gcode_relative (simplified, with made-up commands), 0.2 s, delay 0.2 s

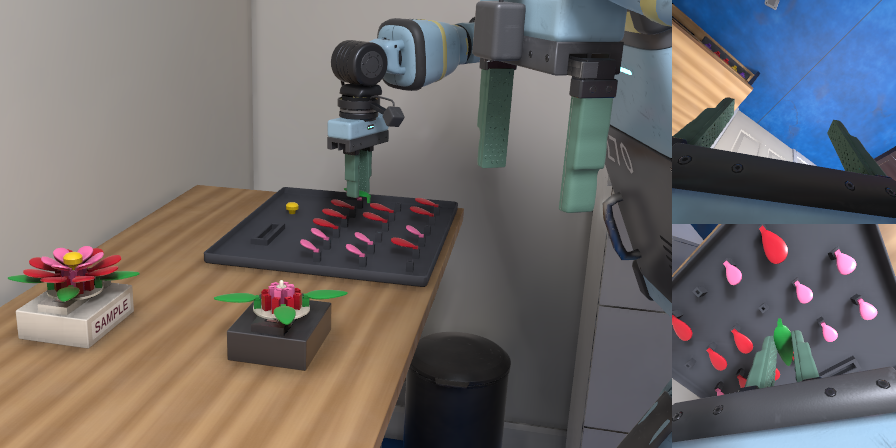R 394 -439 100, -2 2 -100, 63 78 0, 19. L 321 345 331, 1 0 -100, -25 97 0, 110. Base. Camera 475 902 470, -3 -95 -31, -100 3 2

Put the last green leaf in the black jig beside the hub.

T1 G91 G1 X18.3 Y50.2 Z4.9 A-0.2 B0.0 C-6.9 S16.0
